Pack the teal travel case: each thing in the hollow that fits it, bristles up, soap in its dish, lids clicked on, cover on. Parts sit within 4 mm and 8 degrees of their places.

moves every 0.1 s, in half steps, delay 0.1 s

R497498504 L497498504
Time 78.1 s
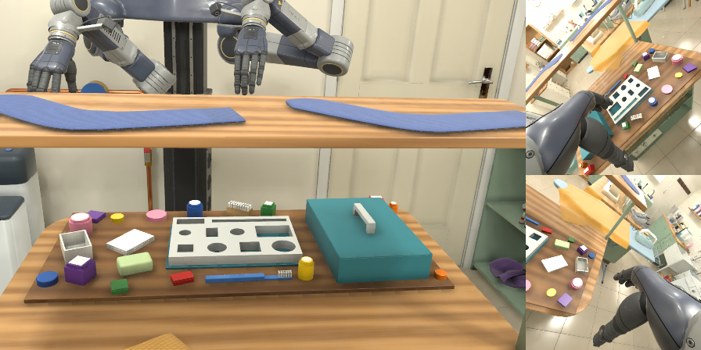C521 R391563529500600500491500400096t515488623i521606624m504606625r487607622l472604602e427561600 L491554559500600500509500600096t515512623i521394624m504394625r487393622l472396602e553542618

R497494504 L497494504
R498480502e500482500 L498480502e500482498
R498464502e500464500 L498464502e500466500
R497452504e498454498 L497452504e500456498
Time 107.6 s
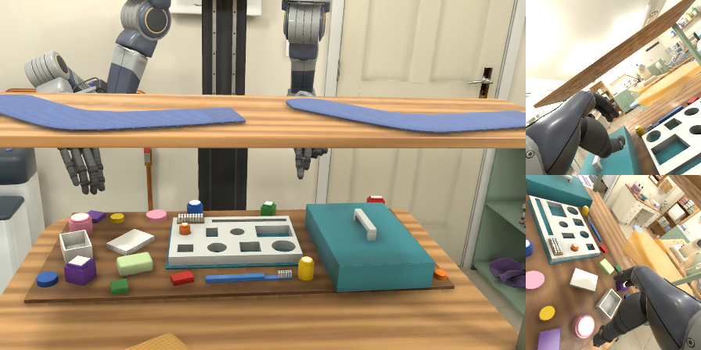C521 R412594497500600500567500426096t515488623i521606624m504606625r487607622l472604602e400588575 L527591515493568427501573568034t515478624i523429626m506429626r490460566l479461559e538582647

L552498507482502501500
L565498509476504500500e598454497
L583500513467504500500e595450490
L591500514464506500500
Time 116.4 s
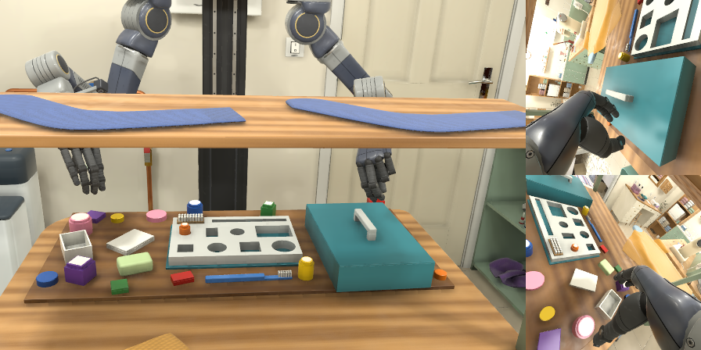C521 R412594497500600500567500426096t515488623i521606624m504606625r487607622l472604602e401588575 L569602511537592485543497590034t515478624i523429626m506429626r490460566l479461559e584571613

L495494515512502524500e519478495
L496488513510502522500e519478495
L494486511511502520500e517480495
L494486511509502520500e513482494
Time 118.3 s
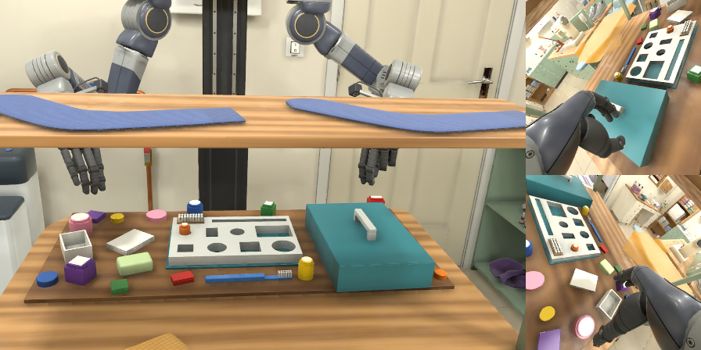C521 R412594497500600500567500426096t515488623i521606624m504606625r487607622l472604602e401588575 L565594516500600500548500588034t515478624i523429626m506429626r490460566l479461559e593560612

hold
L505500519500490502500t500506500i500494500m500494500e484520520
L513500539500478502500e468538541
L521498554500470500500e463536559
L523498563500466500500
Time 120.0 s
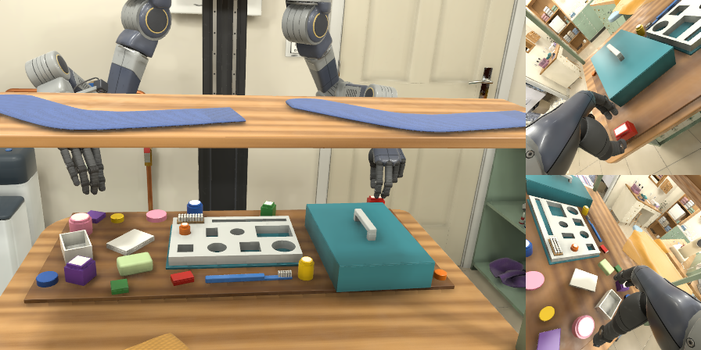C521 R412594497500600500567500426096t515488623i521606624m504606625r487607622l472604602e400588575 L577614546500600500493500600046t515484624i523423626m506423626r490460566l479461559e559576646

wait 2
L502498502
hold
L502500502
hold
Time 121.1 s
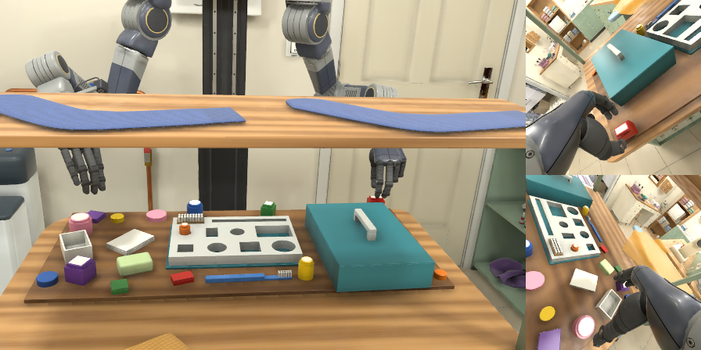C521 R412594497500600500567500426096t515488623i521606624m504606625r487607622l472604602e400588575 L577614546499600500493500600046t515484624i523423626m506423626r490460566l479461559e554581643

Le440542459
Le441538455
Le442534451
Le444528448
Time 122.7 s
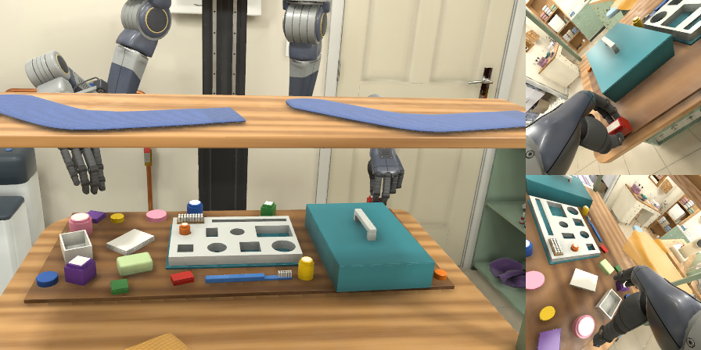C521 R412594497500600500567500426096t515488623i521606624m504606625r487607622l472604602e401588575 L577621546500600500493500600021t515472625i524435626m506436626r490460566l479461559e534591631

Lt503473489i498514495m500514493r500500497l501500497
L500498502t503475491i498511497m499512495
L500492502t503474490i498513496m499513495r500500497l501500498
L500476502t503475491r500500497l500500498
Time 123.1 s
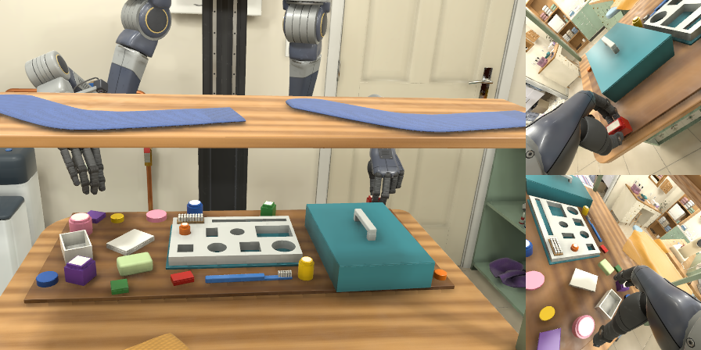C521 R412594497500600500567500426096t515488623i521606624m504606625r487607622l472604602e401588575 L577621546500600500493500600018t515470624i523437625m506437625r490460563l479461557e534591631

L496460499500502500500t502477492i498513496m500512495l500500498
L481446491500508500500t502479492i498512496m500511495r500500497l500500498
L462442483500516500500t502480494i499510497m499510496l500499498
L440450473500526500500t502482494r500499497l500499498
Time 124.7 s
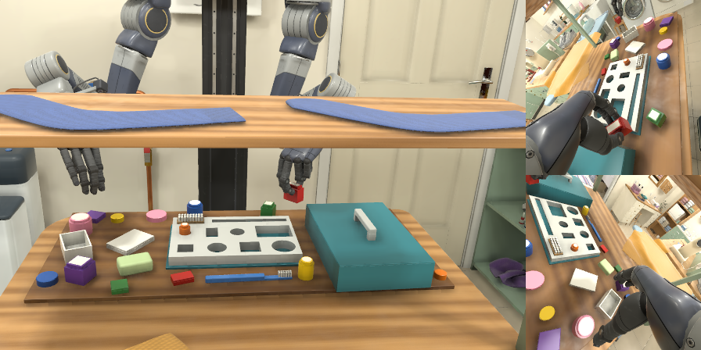C521 R412594497500600500567500426096t515488623i521606624m504606625r487607622l472604602e400588575 L520604517500600501572500570019t515471624i523437625m506437625r490457556l478458551e512592592

L418498461500538502500e464476453
L418500461500536502500e469476456
L418502459500536500500
L418504459498536500500t501485496
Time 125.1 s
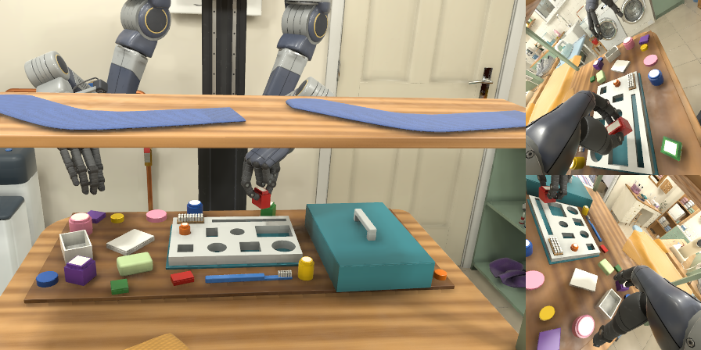C521 R412594497500600500567500426096t515488623i521606624m504606625r487607622l472604602e401588575 L501604508500600501588500547019t516471624i523437626m506437625r490457556l478458551e505587582

L419508461498536502500
L423514464500534502500
L433522468500530502500
L451530477498522502500
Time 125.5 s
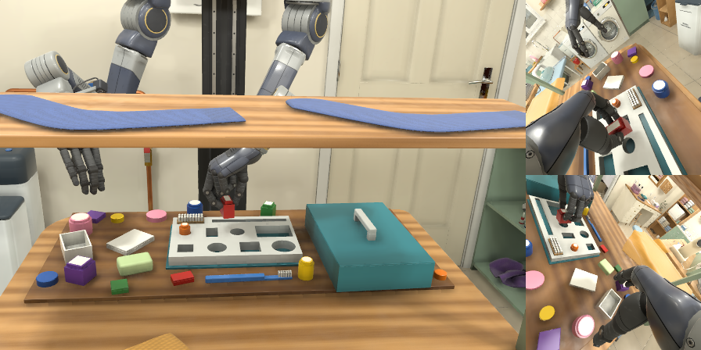C521 R412594497500600500567500426096t515488623i521606624m504606625r487607622l472604602e401588575 L483607499500600501598499521019t515471624i523437626m506437625r490457556l478458551e501581573

L470534487498514502500
L489522496
hold
L501500504
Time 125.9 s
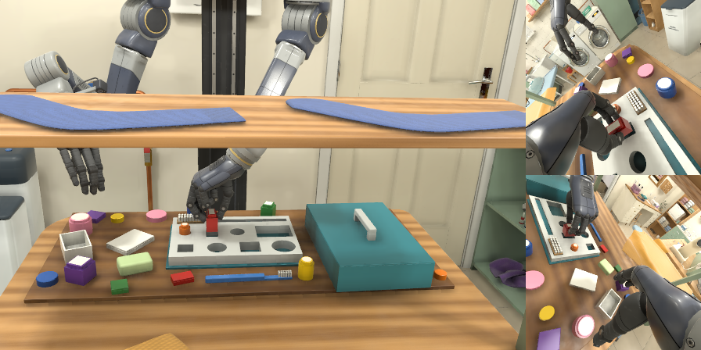C521 R412594497500600500567500426096t515488623i521606624m504606625r487607622l472604602e401588575 L477613496500600500599500512019t515471624i523437626m506437625r490457556l478458551e500579569

hold
L502500502500502500500
L502506500502506500500e496490489
L502512500504510501500t500485496i500507498m500506498
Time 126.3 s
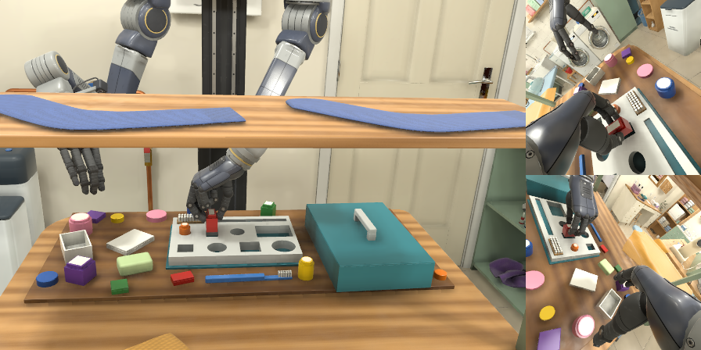C521 R412594497500600500567500426096t515488623i521606624m504606625r487607622l472604602e401588575 L477613496500600500599500511019t515471624i523437626m506437625r490457556l478458551e500579570

L502518502504508501500
L502522502
L502514502
hold
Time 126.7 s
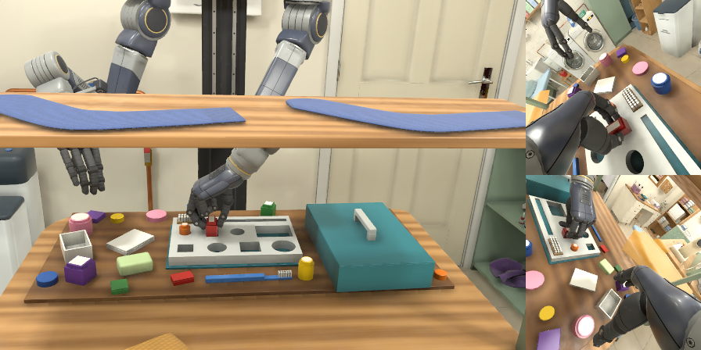C521 R412594497500600500567500426096t515488623i521606624m504606625r487607622l472604602e401588575 L477617496500600503600500506019t515471624i524437626m506437625r490457556l478458551e501577568

hold
L500508502t500489497i499505498m500505498
L500516502t500496499i500502499m500502499
L502510502t500501500i500499500m500499500
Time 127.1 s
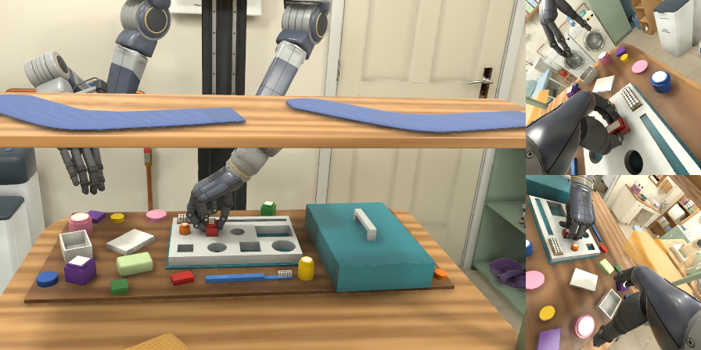C521 R412594497500600500567500426096t515488623i521606624m504606625r487607622l472604602e401588575 L477619496500600503600500507019t515472624i524437625m506437625r490457556l478458551e501578568

Lt500502500i500498500m500497500
L502494502t500503500i500496500m500496500
L499484506t500504500i500495500m500495500
L492470521498494500500t500511500i500488500m500488500r500502503l500502504
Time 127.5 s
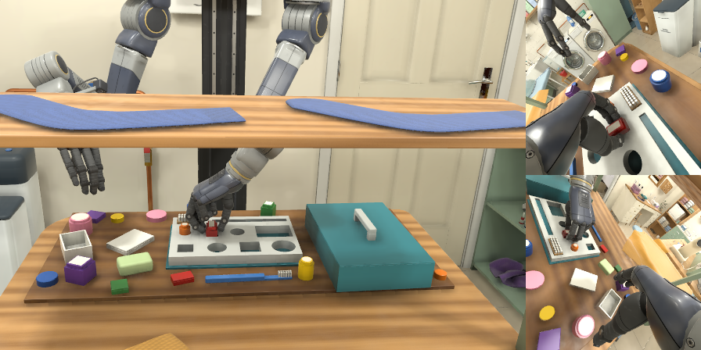C521 R412594497500600500567500426096t515488623i521606624m504606625r487607622l472604602e401588575 L477618497500600503600500507027t515475624i524433625m506433625r490457556l478458551e501578568

L484464542498484500500t500516500i500483500m500482500r500501503l500501503
L474472568500474500500t500513500m500485500r500502507l501502506
L466484587500468500500r500501503l501501504
L463494593498466500500r500500502l500500503e518544605
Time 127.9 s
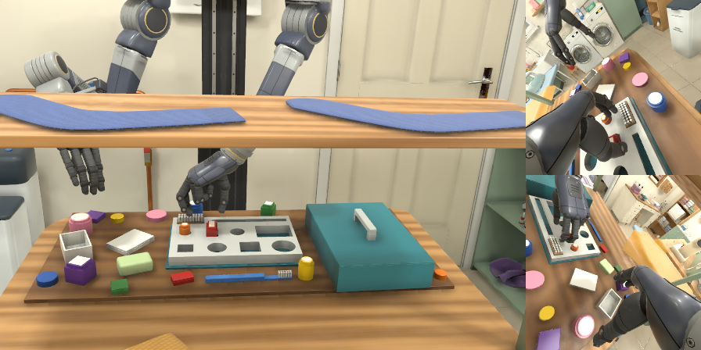C521 R412594497500600500567500426096t515488623i521606624m504606625r487607622l472604602e401588575 L472613507500600502598500521057t515489625i524417625m506417625r490459561l478460556e500583578

L466500589498468498500r500500502l500500502e534538597
L473506572498474500500e545528577
L478508555500480502500
L489506530502488500500r500500502l501500501
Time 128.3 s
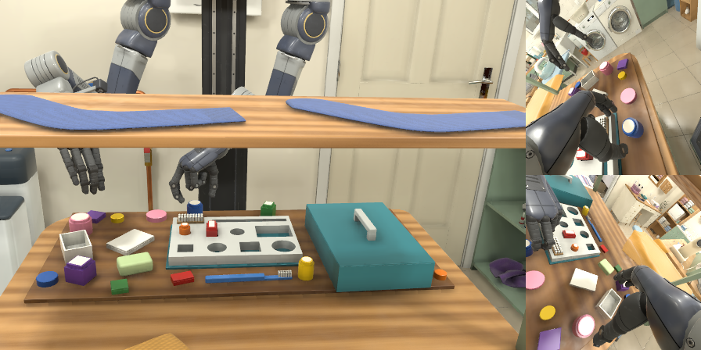C521 R412594497500600500567500426096t515488623i521606624m504606625r487607622l472604602e400588575 L465613525500600499591500542060t515491624i524416625m506416625r490459563l478461558e507591599

L498502510500496500500
L500500502
Lr500501501
L502504502t500496500i500504500m500504500r500501501
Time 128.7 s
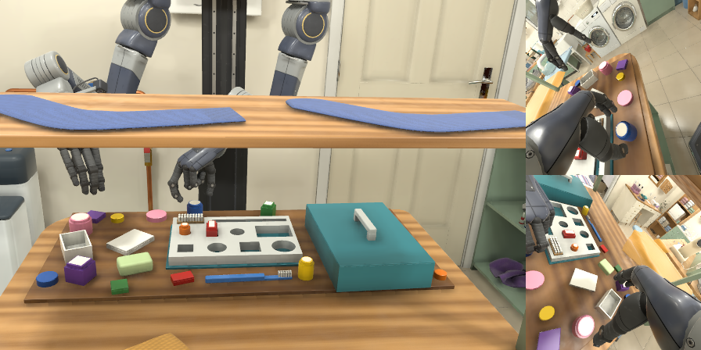C521 R412594497500600500567500426096t515488623i521606624m504606625r487607622l472604602e401588575 L464614527500600500589500545060t515491624i524416625m506416625r490459565l479461559e511593603

L503526505t500488500i500512500m500512500
L503548505i500512500m500512500
L502538502t500489500i500512500m500512500
L502516500500500500500t500497500i500505500m500505500
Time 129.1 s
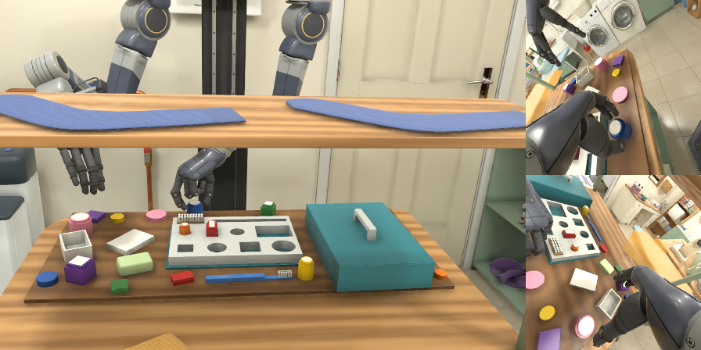C521 R412594497500600500567500426096t515488623i521606624m504606625r487607622l472604602e401588575 L464620527500600500589500545039t515481625i524427625m506427625r490460566l479461559e514593604

Lt500497500i500504500m500504500
Lt501495499m500503499
Lt502481495i499509498m500509497r500499498l500500498
L502498502t503470490i498514496m500514494r500500497
Lt502475492i498512496m500512495l501500497
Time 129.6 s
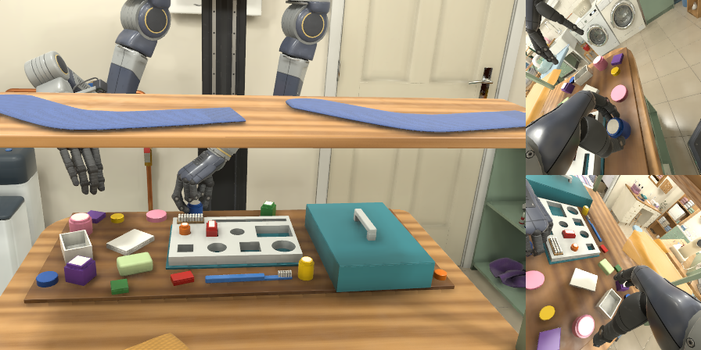C521 R412594497500600500567500426096t515488623i521606624m504606625r487607622l472604602e401588575 L464621527500600500589500545031t515477624i524431626m506431625r490460566l479461559e515593604

L502492502t501478494i498513497m500513496r500500497
L502478500t501480495i498512497m500511497r500500497l501499498
L503462496500498500500t501482496i498511498l500500498
L509448483500494500500t501484496i499509498m499509497r500500497l500500498
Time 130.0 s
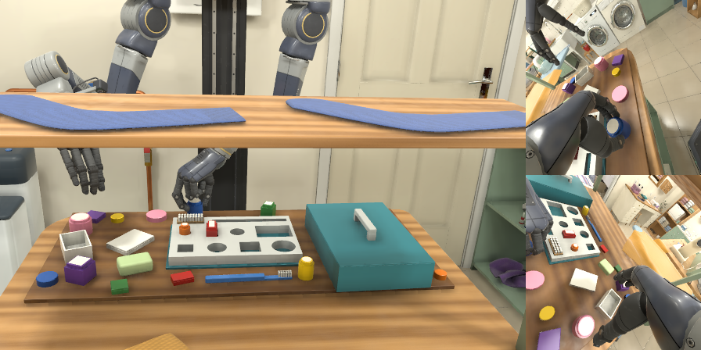C521 R412594497500600500567500426096t515488623i521606624m504606625r487607622l472604602e401588575 L464619527500600500589500545030t515476624i524432625m506431625r490460562l479460556e514593604

L516442466500488500500t501487497i499507498m499507498l500500498
L525450441500480500500t501489498i499505499m500505499r500499497l500499498
L530462422500474500500t501491499i499504499l500499498e440472447
L536478411500472500500r500499498l500499498e447468444
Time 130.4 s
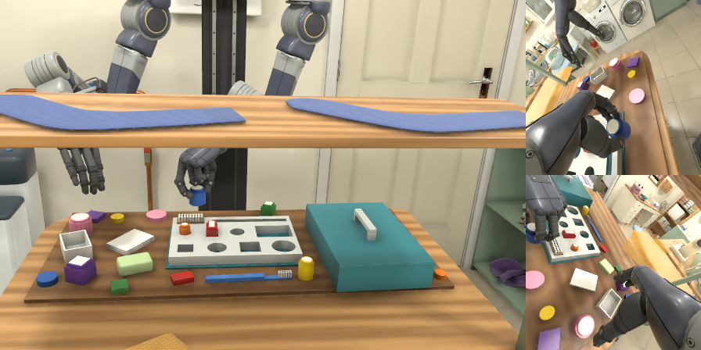C521 R412594497500600500567500426096t515488623i521606624m504606625r487607622l472604602e401588575 L467608519500600500585500553031t515477624i524432625m506431626r490460559l479460553e505590597

L537490407500470500500t501492498m500505498
L539498405500470500500t500492498i499504499m500504498r499499499l500499499
L539504407498470500500t500493498r499498500
L535512415498472500500t500491498m500504499l500500501
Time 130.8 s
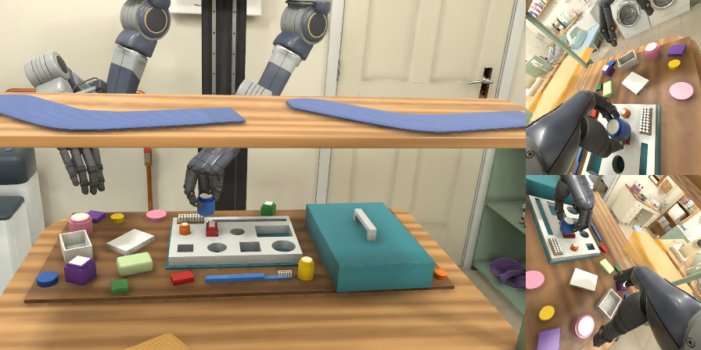C521 R412594497500600500567500426096t515488623i521606624m504606625r487607622l472604602e401588575 L475605498500600501571499571031t515478624i524432625m506431625r490459557l478459551e496583584

L529520426498476500500t501486497i499506498m500506498r500499500
L521528449498482500500t501483497i499507498m500507498l501500500e495484473
L513532472498488500500i499508498r500500499l500500499
L506520489t501483496m500508497
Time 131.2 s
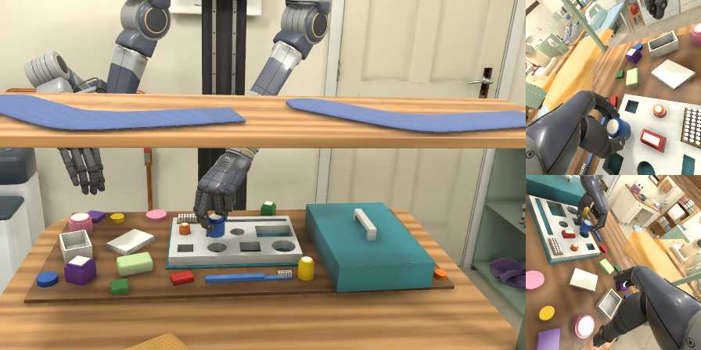C521 R412594497500600500567500426096t515488623i521606624m504606625r487607622l472604602e401588575 L481610481500600501557499582031t515477624i524432625m506431625r490457557l478459552e494578575

Lt501485496
Lt501486497i499507499m500507498
L500500502498500500500t501487497
hold
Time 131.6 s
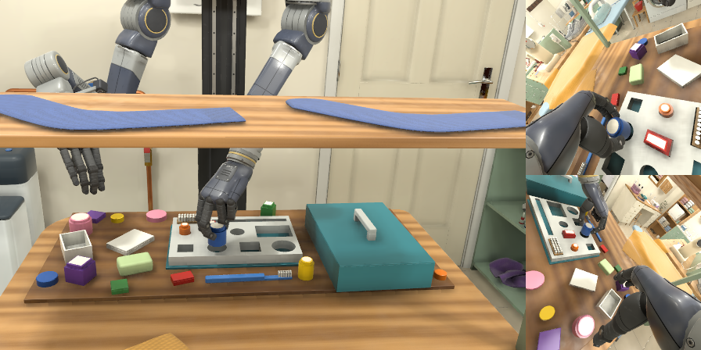C521 R412594497500600500567500426096t515488623i521606624m504606625r487607622l472604602e401588575 L482612480500600501555500583031t515477624i524432625m506431625r490457556l478459551e494578574

Lt501488498i499506498
L501500504t501490498m500506498
L503506505500500502500i499505498
L504512503i499505499m500505498
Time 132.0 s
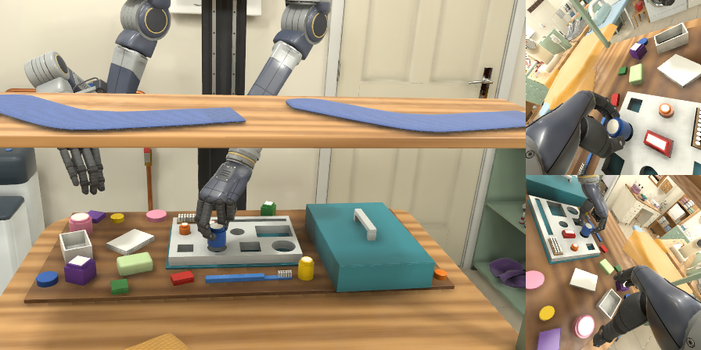C521 R412594497500600500567500426096t515488623i521606624m504606625r487607622l472604602e401588575 L482613480500600500555500584031t515478624i524432625m506431625r490457556l478459551e494578575

L504520501500500502500t501488497m500506498
L502522502t501486497i499506499
L502514502m499507498
Lt501486497i499507498
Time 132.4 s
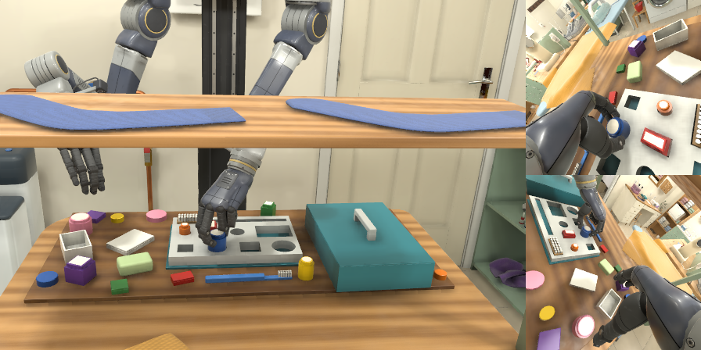C521 R412594497500600500567500426096t515488623i521606624m504606625r487607622l472604602e401588575 L482617480499600500555501584031t515478624i524432625m507431625r490457556l478459551e496580575

hold
Lm500507498
L502500502t501489498i499505499m500505498
L502508502t500496500i500502500m500502500
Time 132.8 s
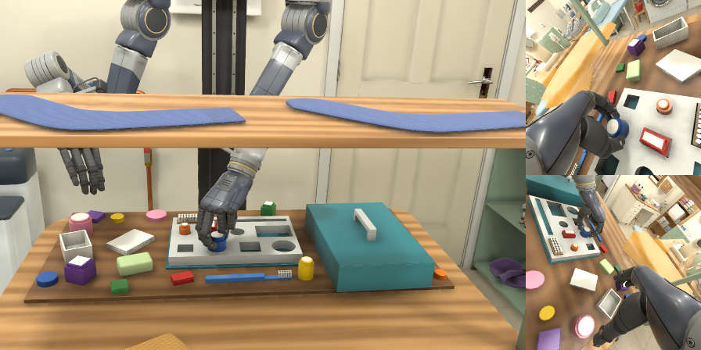C521 R412594497500600500567500426096t515488623i521606624m504606625r487607622l472604602e401588575 L482618480499600500555501584031t515478624i524432625m506431625r490457556l478459551e496580576

L502514502t500501500i500499500m500499500
L502508502t500502500i500498500m500498500
Lt500503500i500496500m500496500
L502494502t500504500i500496500m500496500
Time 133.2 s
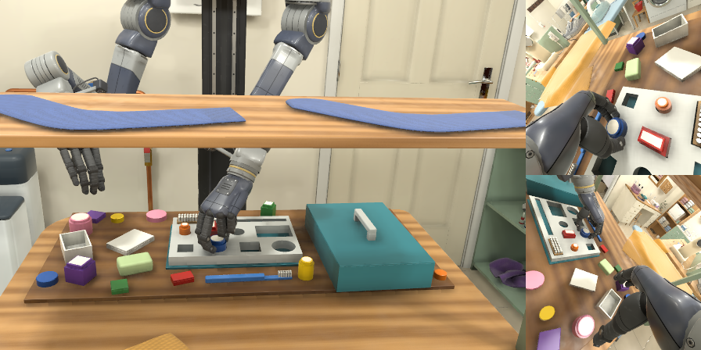C521 R412594497500600500567500426096t515488623i521606624m504606625r487607622l472604602e401588575 L482620480499600500555501583034t515479624i524431625m506430625r490457556l478459551e496580576

L502484502t500510500i500490500m500490500r500501502l500500503
L502464502t500506500r500502506l500501503
L502450502r500501505l501502506
L502446502l501501504
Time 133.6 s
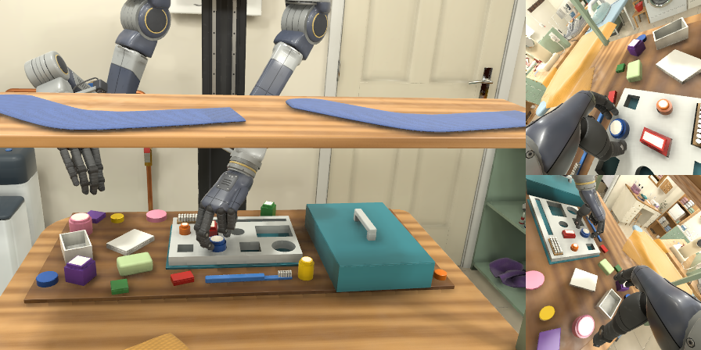C521 R412594497500600500567500426096t515488623i521606624m504606625r487607622l472604602e401588575 L482616480499600500555501584050t515487624i524422625m506421626r490459559l478459553e496580575

L502450502m501500500r500500502l500500503
L502470502r500500502l500500502
L502490502r500500502
Lr500500502
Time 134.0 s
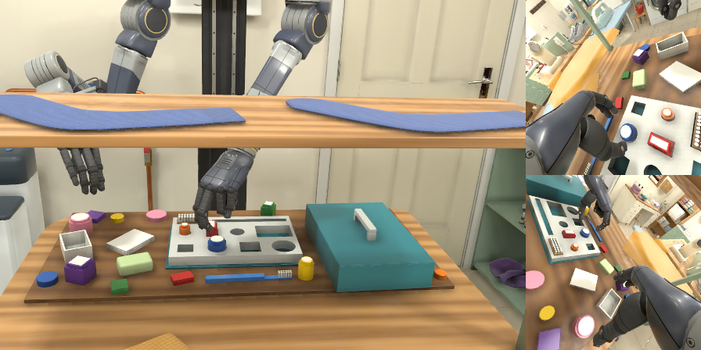C521 R412594497500600500567500426096t515488623i521606624m504606625r487607622l472604602e401588575 L482606480499600500555501584052t515487624i524420625m506419625r490459563l478460557e494578573

Lr500500502l501500501
hold
L502496500r500501501l501500501
L505492495498498502500r500501501
L509486485496498501500
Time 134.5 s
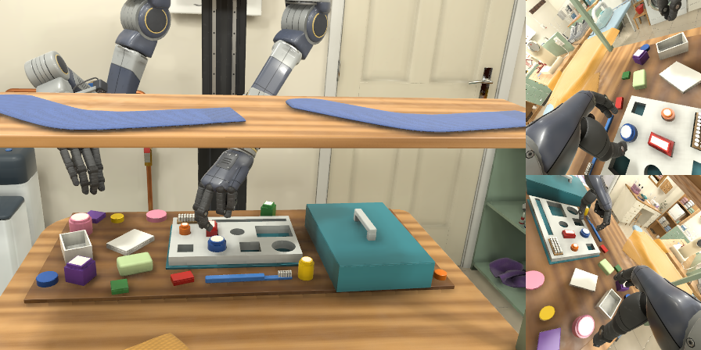C521 R412594497500600500567500426096t515488623i521606624m504606625r487607622l472604602e401588575 L482606479499600500555501584052t515487624i524420625m507420625r490459565l479461559e494577573

L512478478493498503500e518498481
L517474473491498503500e530504477
L522472469491498503500e535504474
L524468466489498502500e539502472
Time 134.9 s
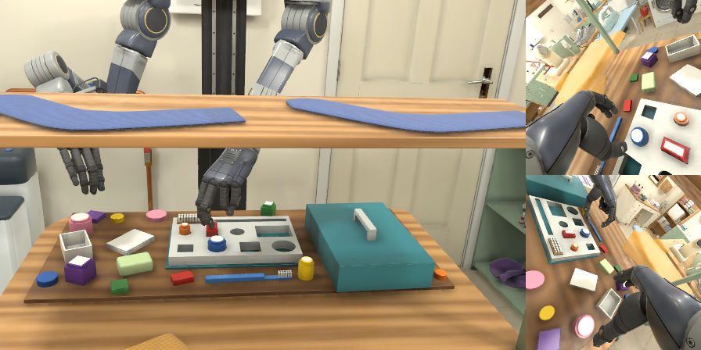C521 R412594497500600500567500426096t515488623i521606624m504606625r487607622l472604602e401588575 L484602474497600495554505584052t515487624i524420625m507420625r490460566l479461559e497577570

L529468464489498502500e546500471
L534472467489496502500e552500471
L538476468492496501500e560502472
L543484473494496501500e563502475
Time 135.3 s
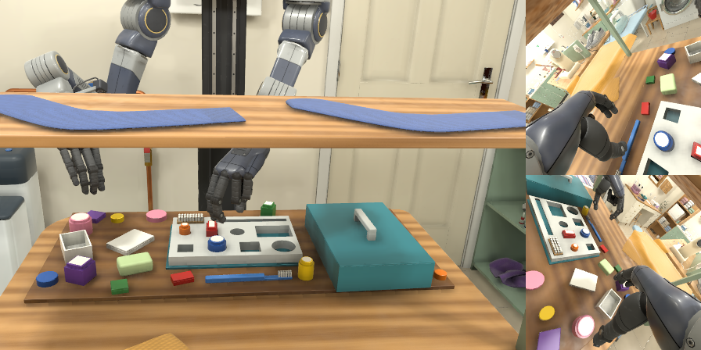C521 R412594497500600500567500426096t515488623i521606624m504606625r487607622l472604602e401588575 L490595466496599488552512585052t515487624i524420625m507420625r490460566l479461559e507578564

L547492476496496499500e567500479
L550502482e570498484
L553510489500496500500e571500488
L556520496504494499500e570500494
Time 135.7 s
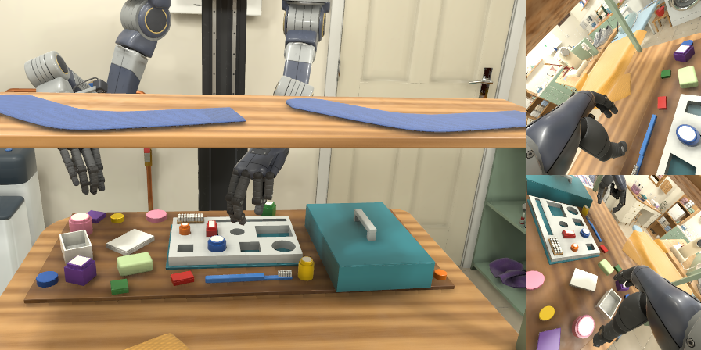C521 R412594497500600500567500426096t515488623i521606624m504606625r487607622l472604602e401588575 L500594460498599485550514586052t515487624i524420625m507420625r490460566l479461559e522578559

L557528502506494499500e569498498
L558532506506494499500e564496503
L557538512508494499500e560496506
L552538515510494500500e554496507
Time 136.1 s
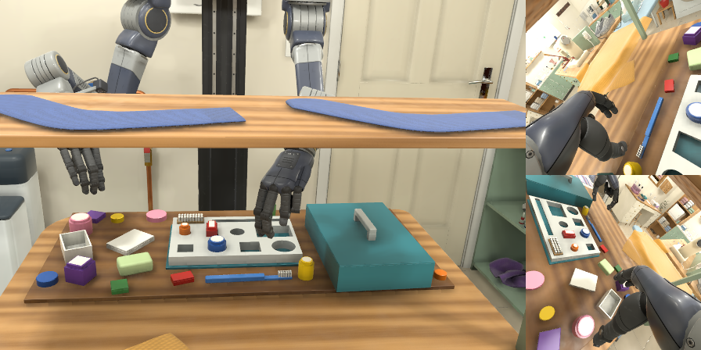C521 R412594497500600500567500426096t515488623i521606624m504606625r487607622l472604602e401588575 L512600459499599489546510588052t515487624i524420625m507420625r490460566l479461559e537578559

L548538517510494500500e547496508
L542534517508494499500e539496509
L534528516508494499500e531496508
L526522515506496501500e523498506
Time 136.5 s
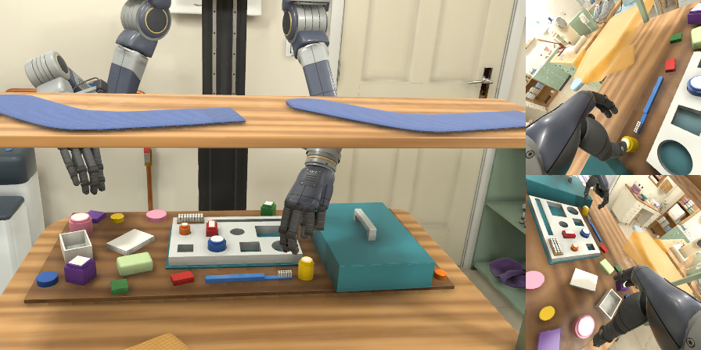C521 R412594497500600500567500426096t515488623i521606624m504606625r487607622l472604602e401588575 L523608463500600497542503591052t515487624i524420625m507420625r490460566l479461559e547577561

L519512509504498501500e516498503
L507506505502498500500e506498499
L502500502
hold
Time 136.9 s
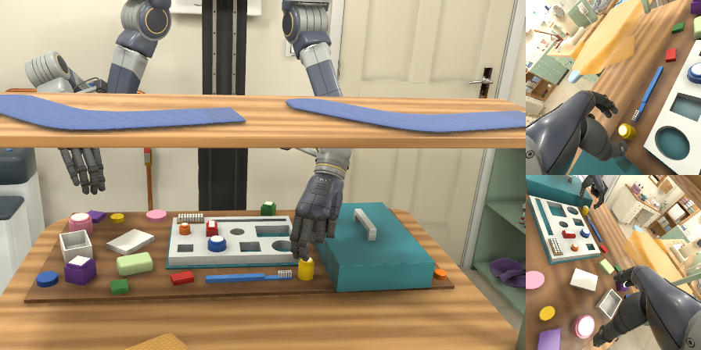C521 R412594497500600500567500426096t515488623i521606624m504606625r487607622l472604602e400588575 L527612465500600500539500592052t515487624i524420625m507420625r490460566l479461559e551577562

hold
L501514504t500495500i500505500m500505500
L501530504
L500538502t500495500i500505500m500505500
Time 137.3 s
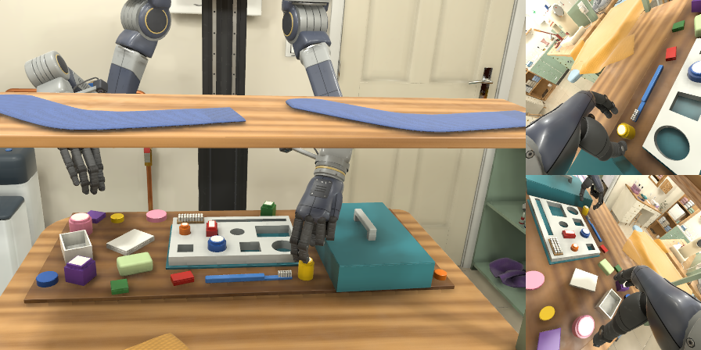C521 R412594497500600500567500426096t515488623i521606624m504606625r487607622l472604602e400588575 L527616465500600500539500592046t515484624i524423625m507423625r490460566l479461559e551578563

L500534502t500496500i500505500m500505500
L502522502t500496500i500505500m500505500
L502510502t500496500i500505500m500505500
L500502502t500496500i500505500m500505500
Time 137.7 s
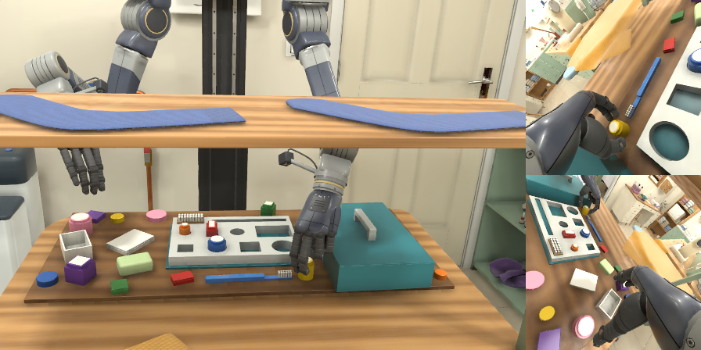C521 R412594497500600500567500426096t515488623i521606624m504606625r487607622l472604602e400588575 L527621465500600500539500592037t515480624i524428625m507428625r490460566l479461559e550579564

Lt500496500i500505500m500505500
Lt500496500i500505500m500505500
Lt500495500i500505500m500505500
Lt500495500i500505500m500506500
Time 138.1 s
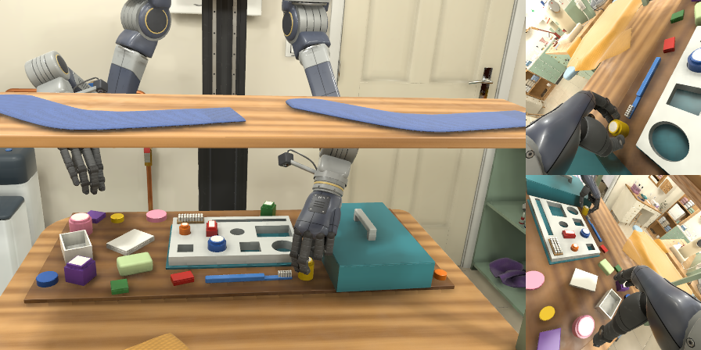C521 R412594497500600500567500426096t515488623i521606624m504606625r487607622l472604602e400588575 L527621465500600500539500592026t515476625i524435625m507434626r490460566l479461559e550579564

Lt500500499i500505500m500501500
Lt500495499i499502500m500503499
L499494504t501487497i499504498m499505497r500500498l500500498
L497478506t502480495i498506497m499508496r500500497
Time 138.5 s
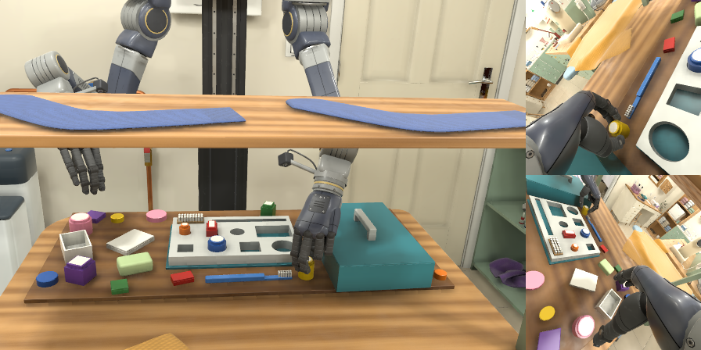C521 R412594497500600500567500426096t515488623i521606624m504606625r487607622l472604602e400588575 L527621465500600500539500592025t515476624i524437626m507436626r490460566l479461559e550579564

L492462513t502481495i499508497l501500497
L475454528m500509497r500500497
L456458543i499509498r500500497l501499498
L439468558t501482495l500500498
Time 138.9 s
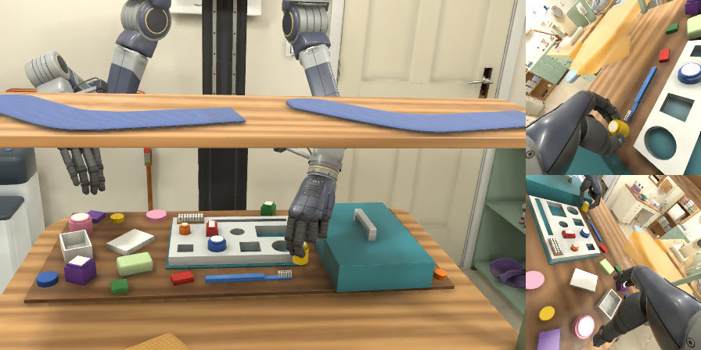C521 R412594497500600500567500426096t515488623i521606624m504606625r487607622l472604602e400588575 L522613469500600500539500592022t515474624i524437625m506436625r490460562l479461556e550580565

L427480570r500500497l500500498
L422490576
L422498576r500499497l500499498
L424504572
